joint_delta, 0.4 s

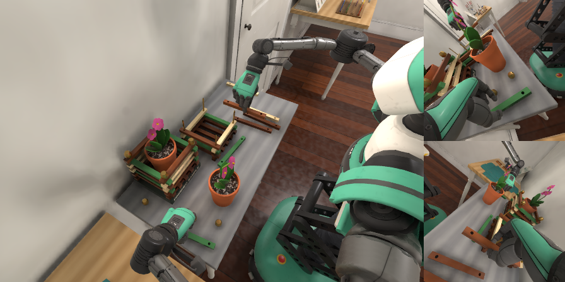R joints 101 41 -85 93 117 -69 -48, 506 -51 934, 0 0 -100, -10 99 0, 3, tips 15 33 124, 16 58 125, 7 44 63, -10 42 56, -22 41 52. L joints 70 94 -71 98 128 -69 -82, 409 414 841, -1 0 -100, -25 97 1, 11, tips 15 -29 124, 15 -65 125, 6 -43 74, -10 -40 66, -21 -39 60. Torso joints 188. Base. Camera 242 513 1514, 37 -49 -79, -80 -60 0

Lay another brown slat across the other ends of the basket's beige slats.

R535371517304525443464497t502517493i503484494m500501499r499501499l500501499 L500501500501500500500501t500500500i500499500m500499500r500500500l500500499 B500500500
